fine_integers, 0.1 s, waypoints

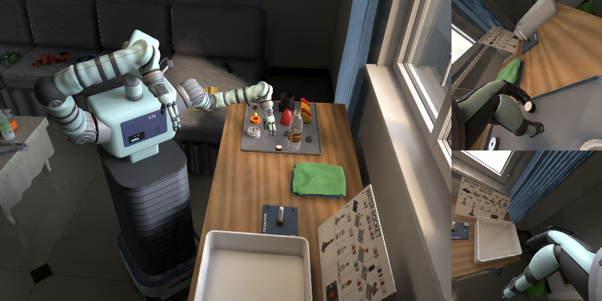R 405 -10 568, 0 0 -100, 100 0 0, 81, tips 13 -10 103, 18 89 104, 3 90 105. L 124 613 88, 0 -1 -100, -98 18 0, 48, tips 13 -9 104, 18 -69 105, 3 -70 105. Base. Camera 1327 -385 1242, -66 41 -63, 54 84 -2
40457,-1029,56760,22213,22214,69,8060,1260,-1035,10330,1782,8898,10428,340,8962,10528,12381,61317,8796,20079,-24051,140,4782,1276,-891,10449,1785,-6915,10524,347,-6950,10487,0,0,0

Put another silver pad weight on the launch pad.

40453,-1039,56765,22214,22230,-32,8060,1258,-1031,10331,1784,8895,10429,337,8960,10529,10785,71513,6018,19804,-24374,8,4763,1289,-815,10441,1782,-6927,10525,350,-6952,10484,-3,-9,4
